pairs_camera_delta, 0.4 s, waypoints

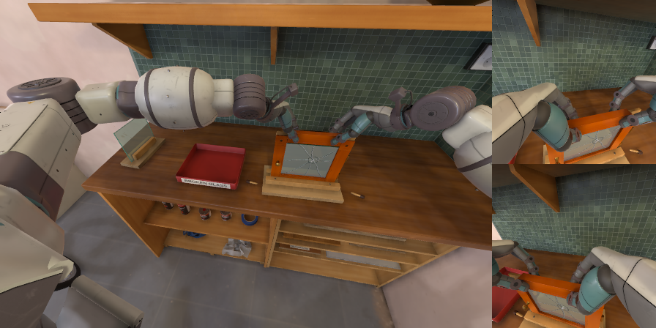R 300 -90 606, -57 55 62, 13 -68 72, 13, tips 22 41 153, 29 75 154, 6 75 154. L 167 -102 621, 57 65 50, -14 68 -72, 13, tips 22 -41 153, 30 -74 155, 6 -74 154. Base. Head 22 43. Camera 605, 0 -73 -69

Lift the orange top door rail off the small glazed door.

R: position x=+1 y=-5 z=-5 rotation rx=+0.0 ry=-0.1 rz=+0.0 grip=-13 thumb thumb_x=+7 thumb_y=+48 thumb_z=-25 index index_x=+0 index_y=-31 index_z=-15 middle middle_x=+1 middle_y=-16 middle_z=-8 | L: position x=+0 y=-6 z=-6 rotation rx=-0.1 ry=+0.0 rz=+0.1 grip=-13 thumb thumb_x=+7 thumb_y=-47 thumb_z=-25 index index_x=-1 index_y=+34 index_z=-17 middle middle_x=+1 middle_y=+18 middle_z=-9 | base forward=+0 left=+0 turn_left=+0.0
